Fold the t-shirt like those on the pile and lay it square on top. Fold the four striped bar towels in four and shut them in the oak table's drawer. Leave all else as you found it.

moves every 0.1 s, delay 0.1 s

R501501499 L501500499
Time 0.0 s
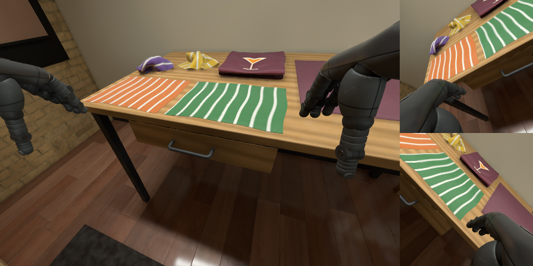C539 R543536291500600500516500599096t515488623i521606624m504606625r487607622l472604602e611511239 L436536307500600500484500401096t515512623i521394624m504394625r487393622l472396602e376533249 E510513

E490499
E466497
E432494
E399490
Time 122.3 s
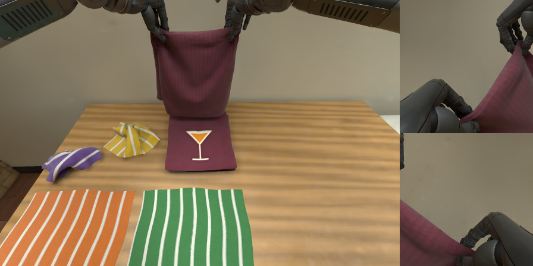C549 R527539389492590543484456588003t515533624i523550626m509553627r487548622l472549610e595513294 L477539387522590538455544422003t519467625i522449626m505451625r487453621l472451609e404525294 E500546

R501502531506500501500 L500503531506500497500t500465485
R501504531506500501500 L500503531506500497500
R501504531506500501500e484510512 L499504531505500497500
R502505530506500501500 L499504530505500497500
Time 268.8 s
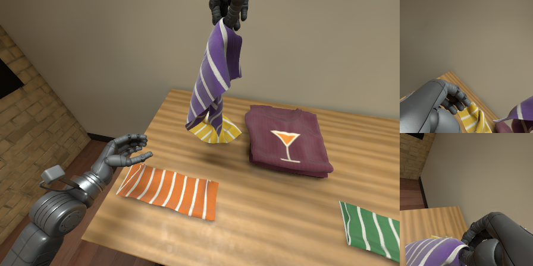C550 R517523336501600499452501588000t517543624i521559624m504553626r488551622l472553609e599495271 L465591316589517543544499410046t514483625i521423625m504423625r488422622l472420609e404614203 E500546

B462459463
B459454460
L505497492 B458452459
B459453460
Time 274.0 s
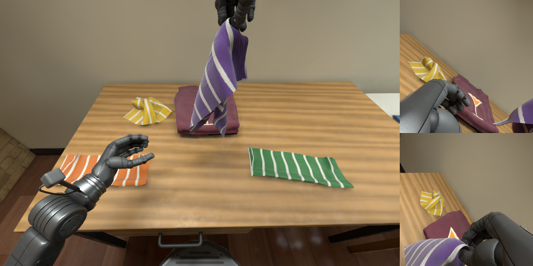C550 R519523333500600500452500588000t517543624i521559624m504553626r488551622l472553609e599495271 L467591314589517543544500410046t514483625i521423625m504423625r488422622l472420609e404615202 E500546

hold
hold
hold
hold
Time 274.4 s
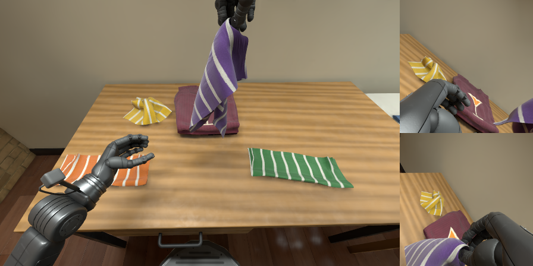C550 R519523333500600500452500588000t517543624i521559624m504553626r488551622l472553609e599495271 L467591314589517543544500410046t514483625i521423625m504423625r488422622l472420609e404615202 E500546

hold
hold
R501498498 L504500500503500500500t501503500i500498500m500498500r500498500l500498500
R501496498 L508499503506500499500
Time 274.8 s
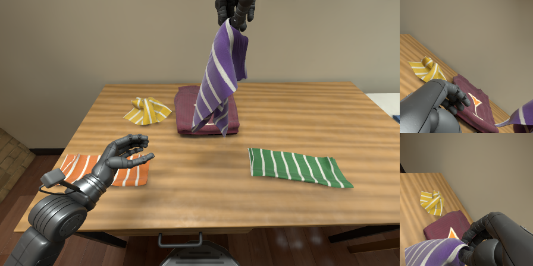C550 R519523333500600500452500588000t517543624i521559624m504553626r488551622l472553609e599495271 L467591314589517543544500410046t514483625i521423625m504423625r488422622l472420609e404615202 E500546

R500494498 L512498506509500499500
R500492498 L514499509511500498500
R500491498 L516497510513501498500
R500490497 L516497510514501498500
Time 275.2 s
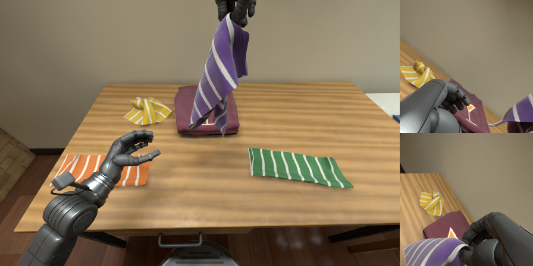C550 R519520334500600500452500588000t517543624i521559624m504553626r488551622l472553609e598494271 L472588318589509545544512411050t515486625i521421625m504421625r488421622l472418609e410620206 E500546

R500491497 L516497509513501499500
R500491497 L516497510513501498500
R500491498 L517496510513502498500
R500491498 L517496510513502498500
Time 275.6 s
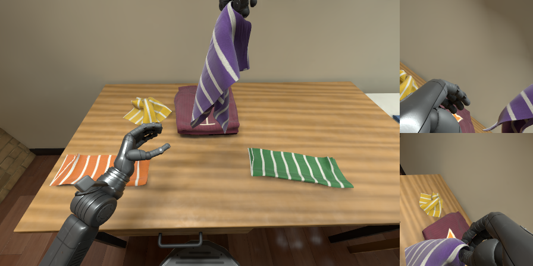C550 R519516333500600500452500588000t517543624i521559624m504553626r488551622l472553609e597493271 L478586322590499544542527414050t515486625i521421625m504421625r488421622l472418609e414623212 E500546

R500491498 L516496510513502499500
R500491498 L516496510513503499500
R500492498 L515496509512503499500
R500493498 L513496508510503499500
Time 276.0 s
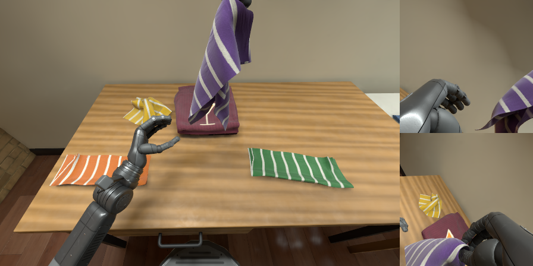C550 R519513333500600500452500588000t517543624i521559624m504553626r488551622l472553609e595492271 L485584327591490539540541418050t515486625i521421625m504421625r488421622l472418609e415625222 E500546

R500495497 L510497505508502499500
R500496497 L507498503505501500500
L504500501503501500500
hold
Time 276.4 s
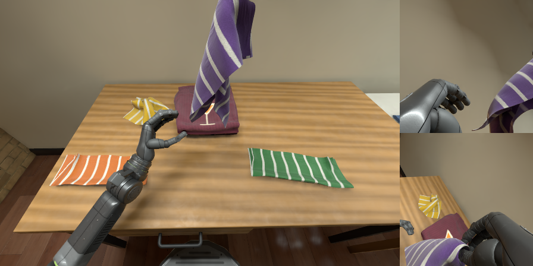C550 R519511333500600500452500588000t517543624i521559624m504553626r488551622l472553609e595492270 L489582329592485536538549422050t515486625i521421625m504421625r488421622l472418609e415625227 E500546

hold
hold
hold
hold
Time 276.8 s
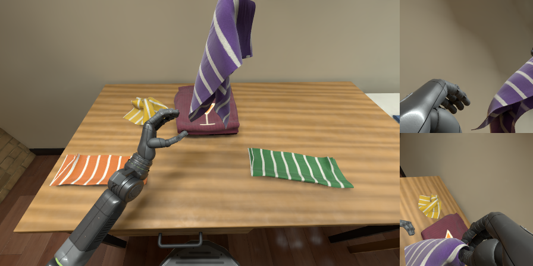C550 R519511333500600500452500588000t517543624i521559624m504553626r488551622l472553609e595492270 L489582329592485535538550422050t515486625i521421625m504421625r488421622l472418609e415624227 E500546

R501501498 L501501498
hold
R501501498
hold
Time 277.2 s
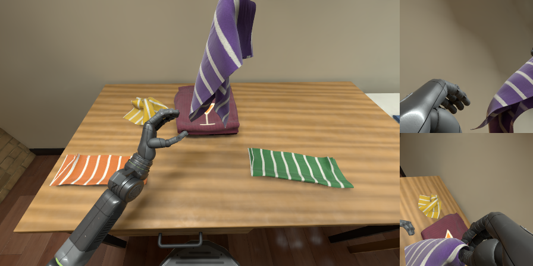C550 R520511333500600500452500588000t517543624i521559624m504553626r488551622l472553609e595492270 L489582329592485535538550422050t515486625i521421625m504421625r488421622l472418609e415625227 E500546

hold
hold
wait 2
L505500500
L510499501
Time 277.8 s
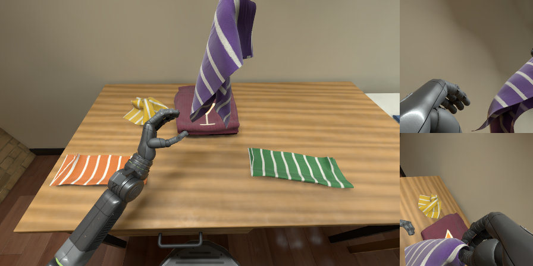C550 R520511333500600500452500588000t517543624i521559624m504553626r488551622l472553609e595492270 L489582329592485535538549422050t515486625i521421625m504421625r488421622l472418609e415625228 E500546

L516498503
L519498504
L521498504
L520498504
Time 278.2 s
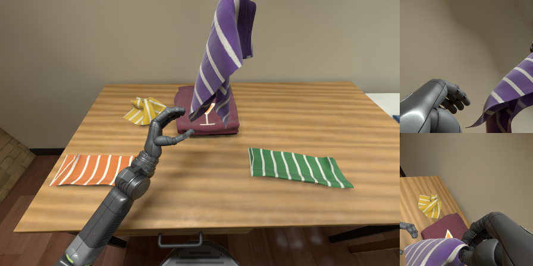C550 R520511333500600500452500588000t517543624i521559624m504553626r488551622l472553609e595492270 L495581331592485535538550422050t515486625i521421625m504421625r488421622l472418609e422627231 E500546

L519499504
L516498503
L512499502
L508499501
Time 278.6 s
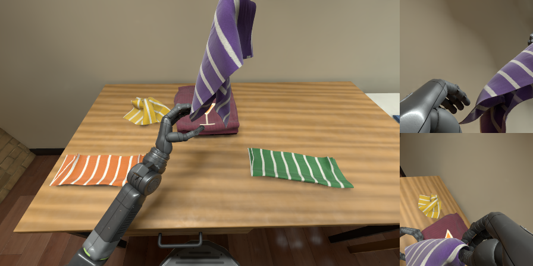C550 R520511333500600500452500588000t517543624i521559624m504553626r488551622l472553609e595492270 L502580333592485535538550422050t515486625i521421625m504421625r488421622l472418609e429629234 E500546

L505500500
hold
L500501498
hold
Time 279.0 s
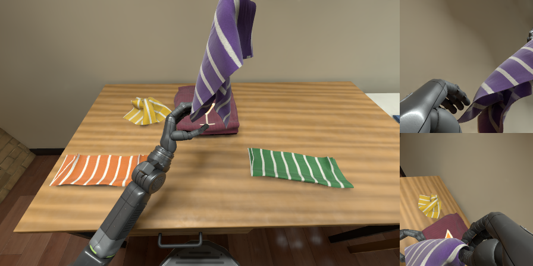C550 R520511333500600500452500588000t517543624i521559624m504553626r488551622l472553609e595492270 L504580334592485535538550422050t515486625i521421625m504421625r488421622l472418609e430629235 E500546

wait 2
Lt500496500i500503500m500503500r500503500l500502500
Lt500494500i500505500m500505500r500505500l500504500
Lm500505500r500506500l500504500
Lt500495500i500505500m500505500r500506500l500504500
Lt500495500i500505500m500505500r500506500l500504500
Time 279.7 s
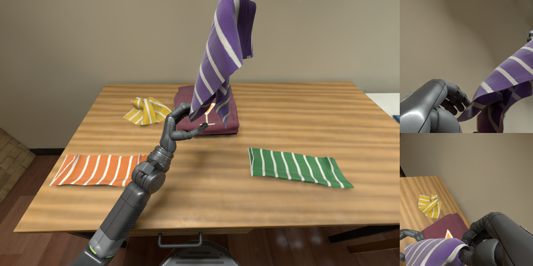C550 R520511333500600500452500588000t517543624i521559624m504553626r488551622l472553609e595492270 L504580334592485535538549422040t515481625i521425625m504425625r488426622l472422609e430629234 E500546

Lt500495500i500505500m500505500r500506500l500505500
Lt500495499i500505500m500505500r500506500l500505500
Lt500495499i500505500m500505500r500506500l500505500
Lt499495500i500505500m500505500r500506500l501505500
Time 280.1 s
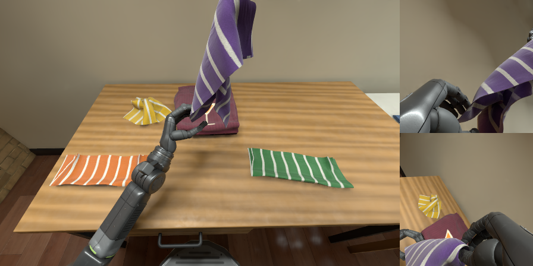C550 R520511333500600500452500588000t517543624i521559624m504553626r488551622l472553609e595492270 L504580334592485535538549422029t516475624i521432625m504432625r488433622l472428609e430629234 E500546

Li500505500m500505500r500506499l501505500
Lt500497500i500505500m500505500r500506499l500505500
Lt500495500i500505500m500505500r500506500l500505500
Lt500495500i500505500m500505500l500505500
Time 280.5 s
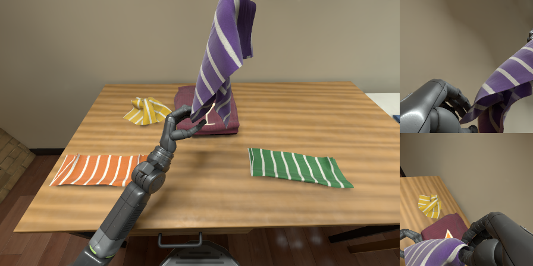C550 R520511333500600500452500588000t517543624i521559624m504553626r488551622l472553609e595492270 L504580334592485535538550422018t515471624i521438625m504438625r488441621l472434609e430629234 E500546

Li500505500m500505500r500504500l500506500
Lt500495500i500505500m500505500r500505500l500506500
Lt500495500i500505500m500505500r500505500l500506500
Lt500495500i500506500m500505500r500505500l500506500
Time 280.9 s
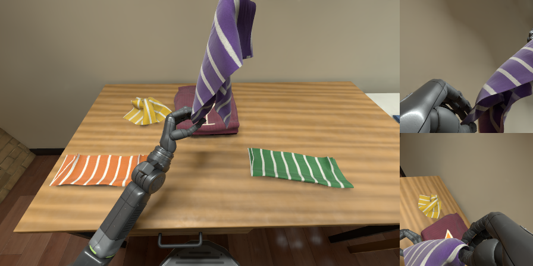C550 R520511333500600500452500588000t517543624i521559624m504553626r488551622l472553609e595492270 L504580334592485535538550422006t515465625i521444626m504444625r488446622l472441609e430629234 E500546

Lt500495500i500506500m500505500r500505500l500506500
Lt500495500i500506499m500505500r500505500l500506500
Lt500494500i500506499m500506500l500506500
Lt500492499i500506498
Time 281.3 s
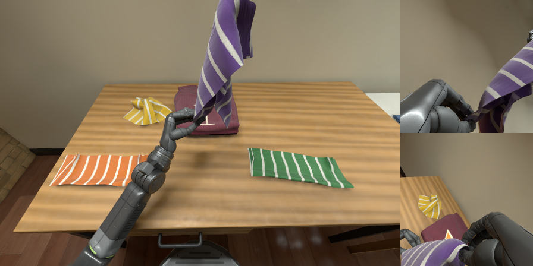C550 R520511333500600500452500588000t517543624i521559624m504553626r488551622l472553609e595492270 L504580334592485535538550422000t515462625i521448626m504450626r488452622l472448610e430629234 E500546

hold
Lt501485495i499509497m500504498
Lt503474490i498514495m501507496
Lt504466484i497518492m501509495
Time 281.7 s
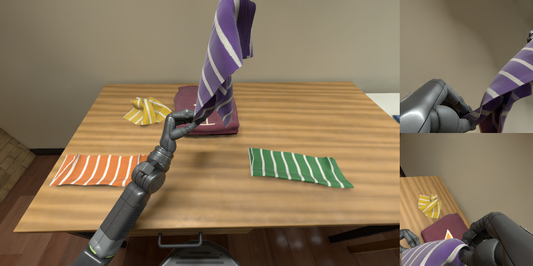C550 R520511333500600500452500588000t517543624i521559624m504553626r488551622l472553609e595492270 L504580334592485535538549422000t514461626i522449626m504452626r488453622l472451610e430629234 E500546

Lm501508495
hold
Lt504468485
hold
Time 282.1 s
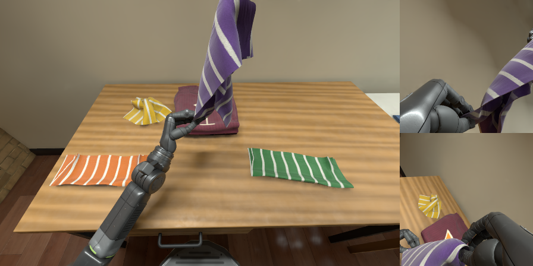C550 R520511333500600500452500588000t517543624i521559624m504553626r488551622l472553609e595492270 L504580334592485535538549422000t515459625i524449626m503453625r488453622l472451610e430629234 E500546

Li495518492
hold
hold
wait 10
R503501498 L496496499498499502500
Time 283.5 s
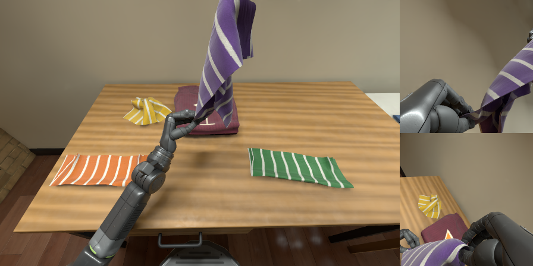C550 R520511333500600500452500588000t517543624i521559624m504553626r488551622l472553609e595492270 L504580334592485535538550422000t514459625i523449626m503453625r488453622l472451610e430629234 E500546

R506501498 L491491500495499504500
R509502498e498505508 L485485500492499506500
R511502498 L481482501491499508500
R512503498 L480480501490499509500
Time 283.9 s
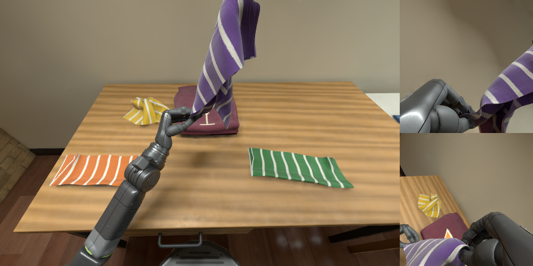C550 R522511333500600500452500588000t517543624i521559624m504553626r488551622l472553609e597492269 L500576335592493537536546419000t514459625i523449626m503453625r488453622l472451610e427628236 E500546

R511504498 L481480501490499510500
R511505498500501500500 L482479501490499511500e478484538
R510505498 L483479501491499511500e475480542
R509506498 L484480501491499511500e475476543
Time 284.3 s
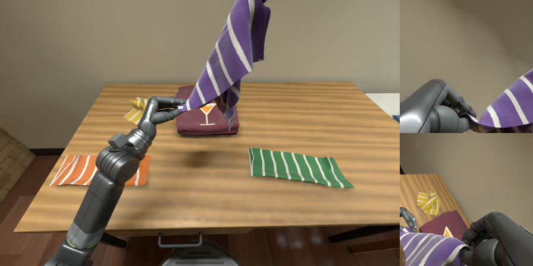C550 R527513333500600500453500588000t517543624i521559624m504553626r488551622l472553609e601494268 L492568336592512538531539413000t514459625i523449626m503453625r488453622l472451610e419623246 E500546

R508506498 L485481500491499511500
R507507497 L485480500491499512500
R507507497500501501500 L486481500491500512500
R506509498 L486481500491500512500
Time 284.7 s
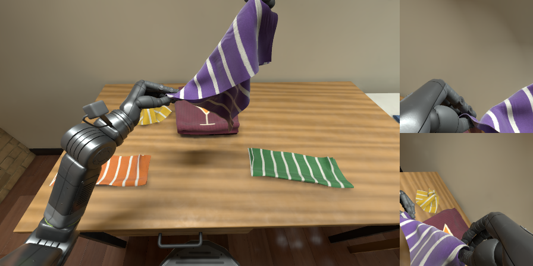C550 R530515333500600500453500588000t517543624i521559624m504553626r488551622l472553609e605496267 L486561337588530537527532409000t514459625i523449626m503453625r488453622l472451610e410612260 E500546

R506509498499501501500 L486482500491500513500
R507511498499502501500 L486482501491501513500
R507511498499502502500 L487482501491501513500
R506512498499502502500 L488482500492501513500
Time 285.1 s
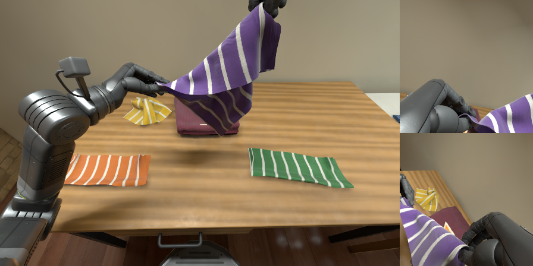C550 R533519333499600499455500590000t517543624i521559624m504553626r488551622l472553609e608499267 L480554337581549532522525406000t514459625i523449626m503453625r488453622l472451610e402597272 E500546

R505512498499501502500 L489481499493501513500
R505513497499502503500 L490481500493502514500
R504514497499502503500 L491481500493502514500
R504515498499502503500e499508510 L494482499494502514500
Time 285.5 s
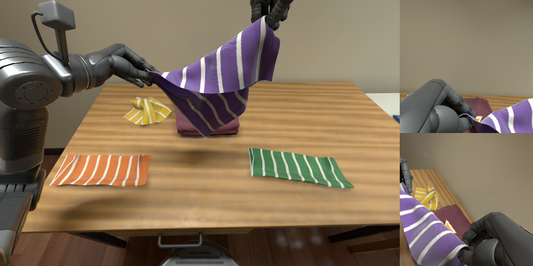C550 R535524333495600498458500591000t517543624i521559624m504553626r488551622l472553609e611502266 L475548338571566524516519403000t514458625i523449626m503453625r488453622l472451610e400581282 E500546

R503515498499502503500 L496481499496501514500
R502515498499502503500 L498481499497501515500
R501516498499502503500 L501481498497501515500
R500518499498502504500 L502481498498501515500e509463515
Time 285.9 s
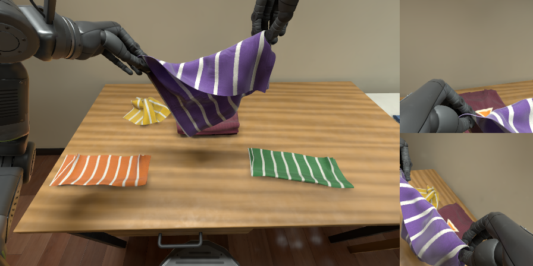C550 R536530333491600497460500592000t517543623i521559624m504553626r488551622l472553609e614505265 L473541338556581519511515402000t514458625i523449626m503453625r488453622l472451610e402566289 E500546

R499520499498502504500 L503480498499501515500e506459511
R498522499498503505500 L502480498499501515500e504458507
R497523498498503505500 L503481497499501515500e509460507
R495524498498502506500 L504481497499500515500e509461505
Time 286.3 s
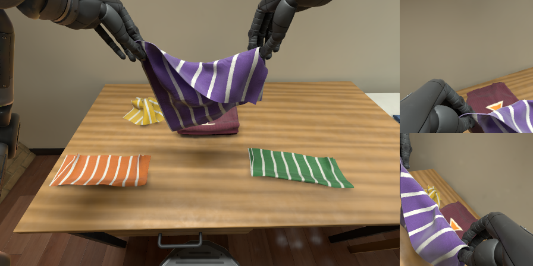C550 R535538334485599494463500593000t517544623i521559624m504553626r488551622l472553609e617509266 L473534338538591516506515401000t514458625i523449626m503453625r488453622l472451610e403548292 E500546

R495526499498502506500 L505481498500500515500e512461504
R494527500497503507500e496510514 L506480498500500515500e514462503
R493527500497503507500e497513515 L506480498500501515500e515463503
R493527499498503507500 L506483497499500514500e516466500
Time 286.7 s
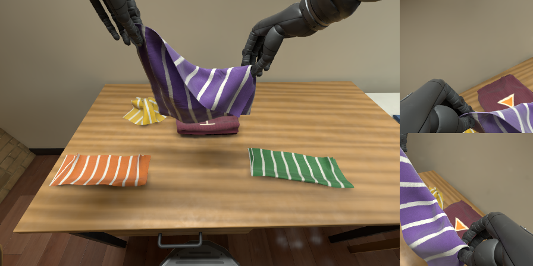C550 R533548334476597491467500594000t517544623i521559624m504553626r488551622l472553609e619513267 L474526338518597516503515401000t514458625i523449626m503453625r488453622l472451610e407531292 E500546

R494525499498502507500 L505486498500500512500e515471499
R495518499499502505500 L506489498500500509500e514479500
R496513499499501503500 L504492498500500506500e511487501
R497507498 L502496497500500503500
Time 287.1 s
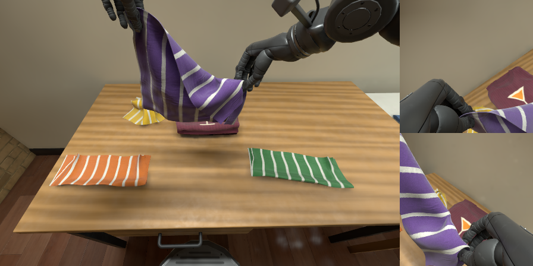C550 R530557334468594490470500595000t517544623i521559624m504553626r488551622l472553609e620517268 L475521338502599515501515401000t514458625i523449626m503453625r488453622l472451610e410519290 E500546

hold
hold
L500500498500500500500
R499500498 L500500498
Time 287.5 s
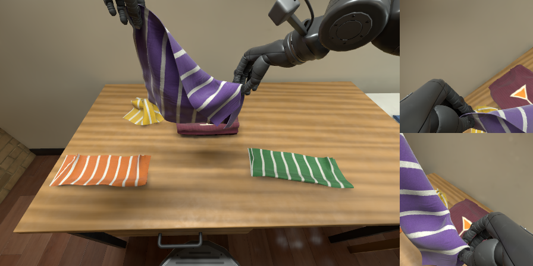C550 R530558334468594490470500595000t517544623i521559624m504553626r488551622l472553609e620517268 L475520338500599515501515401000t514458625i523449626m503453625r488453622l472451610e411519290 E500546

hold
hold
R498500498
hold
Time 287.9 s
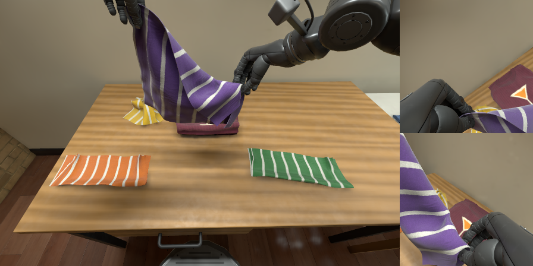C550 R530558335468594490470500595000t517544623i521559624m504553626r488551622l472553609e620517268 L475520338500599515501515401000t514458625i523449626m503453625r488453622l472451610e411519290 E500546

hold
hold
hold
hold
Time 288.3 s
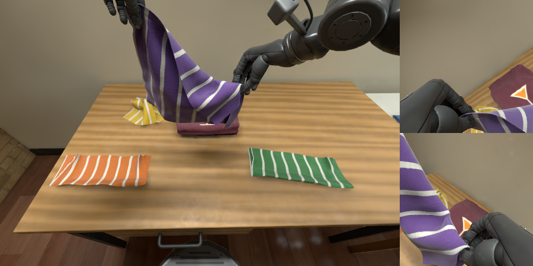C550 R530558335468594490470500595000t517544623i521559624m504553626r488551622l472553609e620517268 L475520338500599515501515401000t514458625i523449626m503453625r488453622l472451610e411519290 E500546

hold
hold
hold
hold
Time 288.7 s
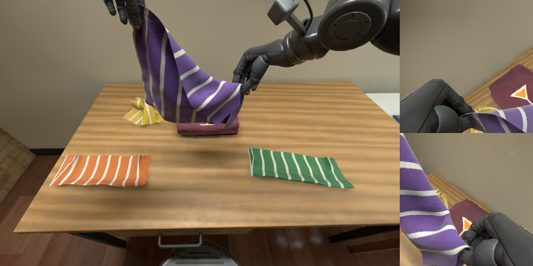C550 R530558335468594490470500595000t517544623i521559624m504553626r488551622l472553609e620517268 L475520338500599515501515401000t514458625i523449626m503453625r488453622l472451610e411519290 E500546

hold
R496507498499502503500
R492514498498503506500
R487522498497504510500
R484526498497505512500
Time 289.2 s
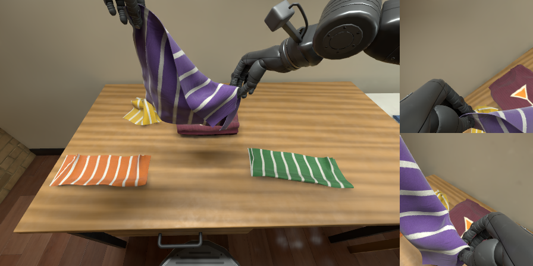C550 R527563335461591489473500596000t517544623i521559624m504553626r488551622l472553609e621520270 L475520338500599515501515401000t514458625i523449626m503453625r488453622l472451610e411519290 E500546

R483528498497506513500
R482526497497505513500
R481524497497505514500
R480523496497505514500
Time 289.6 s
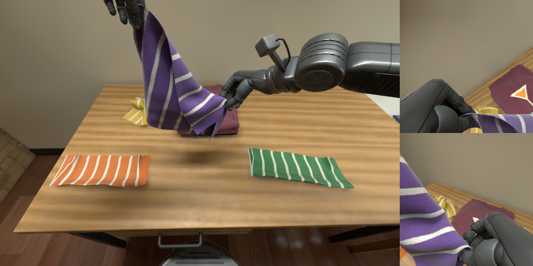C550 R519572335443582489480500598000t517544623i521559624m504553627r488551622l472553609e621526273 L475520338500599515501515401000t514458625i523449626m503453625r488453622l472451610e411519290 E500546

R479522496497505514500e489517520
R478520496498505513500e488520521
R479517496498504512500
R481514496498504511500
